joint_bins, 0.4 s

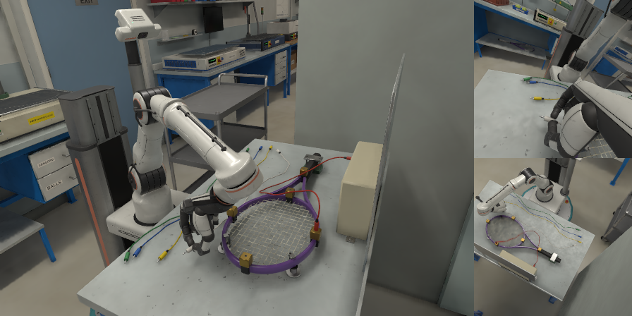R joints 25 23 82 -64 143 131, 446 -250 41, -6 -20 -98, -89 46 -4, 0, tips 24 52 154, 26 78 157, 9 64 89, -14 60 80, -31 59 72. Torso joints 288. Base. Camera 870 -755 619, -43 79 -44, 89 46 -5

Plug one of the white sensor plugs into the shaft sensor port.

131 73 176 184 111 126 0 129 132 126 129 124 125 128 128 128 127 129 128 128 128 128 128 128 128 128
